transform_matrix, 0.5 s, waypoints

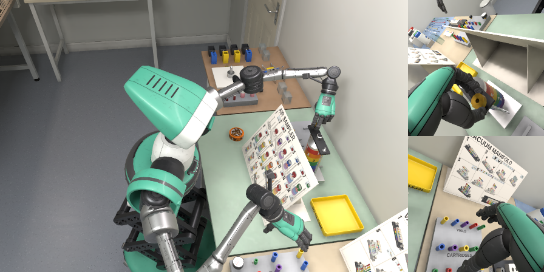R 475 -213 248, 0 0 -100, 100 0 0, 96, tips 15 -12 123, 21 106 124, 4 106 125, -13 107 122, -28 104 102. L 559 345 223, -1 0 -100, 5 100 0, 22, tips 15 -28 124, 24 -65 125, 7 -66 126, -10 -42 56, -22 -42 51. Base. Camera 336 -745 1188, -16 67 -72, 97 25 2
right matrix: 0.002 1.000 -0.003 0.475 1.000 -0.002 0.000 -0.213 0.000 -0.003 -1.000 0.248; gripper: 0.096; thumb: 0.015 -0.012 0.123; index: 0.021 0.106 0.124; middle: 0.004 0.106 0.125; ring: -0.013 0.107 0.122; little: -0.028 0.104 0.102
left matrix: -0.999 0.047 -0.011 0.559 0.047 0.999 0.002 0.345 0.011 0.001 -1.000 0.223; gripper: 0.022; thumb: 0.015 -0.028 0.124; index: 0.024 -0.065 0.125; middle: 0.007 -0.066 0.126; ring: -0.010 -0.042 0.056; little: -0.022 -0.042 0.051
base: 0.000 0.000 0.000

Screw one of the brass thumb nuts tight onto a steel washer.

right matrix: 0.002 1.000 -0.003 0.475 1.000 -0.002 0.000 -0.214 0.000 -0.003 -1.000 0.248
left matrix: -0.973 -0.231 -0.014 0.558 -0.231 0.973 0.004 0.345 0.013 0.007 -1.000 0.224; gripper: 0.025; thumb: 0.015 -0.027 0.124; index: 0.024 -0.066 0.125; middle: 0.006 -0.068 0.126; little: -0.021 -0.042 0.051
